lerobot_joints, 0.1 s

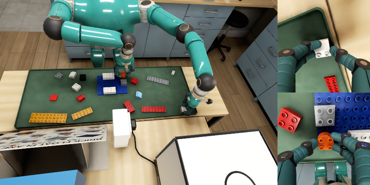R joints 136 33 -87 95 -71 83 -3, 434 65 35, 0 -4 -100, 3 -100 4, 21, tips 0 -18 145, 12 20 146, -12 21 146. L joints 126 57 -105 39 -63 87 -18, 680 365 30, 0 -1 -100, 92 -40 1, 20, tips 0 20 145, 12 -12 144, -12 -23 147. Torso joints 357. Base. Camera 1027 -29 778, -52 18 -83, 15 98 12
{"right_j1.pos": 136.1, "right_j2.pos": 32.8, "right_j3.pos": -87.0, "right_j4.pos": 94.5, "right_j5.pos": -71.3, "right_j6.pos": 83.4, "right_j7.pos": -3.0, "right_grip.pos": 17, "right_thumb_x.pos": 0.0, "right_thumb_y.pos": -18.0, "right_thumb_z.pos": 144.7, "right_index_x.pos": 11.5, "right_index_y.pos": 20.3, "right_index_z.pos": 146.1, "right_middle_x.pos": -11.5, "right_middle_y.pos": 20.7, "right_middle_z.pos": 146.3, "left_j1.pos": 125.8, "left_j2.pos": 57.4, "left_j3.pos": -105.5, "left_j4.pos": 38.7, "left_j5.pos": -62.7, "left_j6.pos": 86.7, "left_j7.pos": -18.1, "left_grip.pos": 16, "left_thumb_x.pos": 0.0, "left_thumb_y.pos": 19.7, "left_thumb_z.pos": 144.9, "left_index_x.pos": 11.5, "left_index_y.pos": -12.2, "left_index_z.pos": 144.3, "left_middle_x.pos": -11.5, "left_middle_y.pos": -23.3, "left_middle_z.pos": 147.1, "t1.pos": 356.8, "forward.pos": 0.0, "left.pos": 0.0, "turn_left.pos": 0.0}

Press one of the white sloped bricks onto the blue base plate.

{"right_j1.pos": 135.2, "right_j2.pos": 32.6, "right_j3.pos": -87.6, "right_j4.pos": 95.0, "right_j5.pos": -72.3, "right_j6.pos": 82.6, "right_j7.pos": -2.6, "right_grip.pos": 5, "right_thumb_x.pos": 0.0, "right_thumb_y.pos": 11.2, "right_thumb_z.pos": 129.6, "right_index_x.pos": 11.5, "right_index_y.pos": -6.3, "right_index_z.pos": 134.4, "right_middle_x.pos": -11.5, "right_middle_y.pos": -7.1, "right_middle_z.pos": 134.4, "left_j1.pos": 125.7, "left_j2.pos": 57.1, "left_j3.pos": -105.4, "left_j4.pos": 38.3, "left_j5.pos": -62.6, "left_j6.pos": 86.8, "left_j7.pos": -18.4, "left_grip.pos": 16, "left_thumb_x.pos": 0.0, "left_thumb_y.pos": 19.7, "left_thumb_z.pos": 144.7, "left_index_x.pos": 11.5, "left_index_y.pos": -18.1, "left_index_z.pos": 145.7, "left_middle_x.pos": -11.5, "left_middle_y.pos": -17.3, "left_middle_z.pos": 145.3, "t1.pos": 356.6, "forward.pos": 0.2, "left.pos": 0.0, "turn_left.pos": 0.0}
